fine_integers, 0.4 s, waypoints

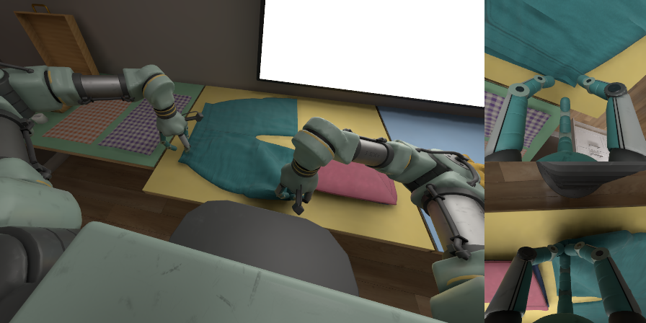R 339 -69 70, 0 0 -100, 50 87 0, 2, tips 0 -11 144, 7 4 143, -8 4 142. L 441 338 71, 0 0 -100, -51 -86 0, 41, tips 0 31 148, 24 -14 148, -24 -14 148. Base. Camera 96 19 543, 56 14 -81, 24 -97 0
33912,-6938,7041,-8142,-30330,43,205,0,-1050,14405,701,360,14258,-763,416,14237,44093,33804,7072,-30297,8307,-13,4120,0,3051,14816,2379,-1396,14776,-2396,-1390,14826,0,0,0

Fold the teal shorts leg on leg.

33899,-6949,7042,-8146,-30326,47,1699,0,1033,13020,-1679,-1018,12253,1724,-974,12245,43672,32687,6463,-29923,9622,5,7687,0,4672,14634,4029,-2320,14601,-3974,-2305,14665,0,0,0
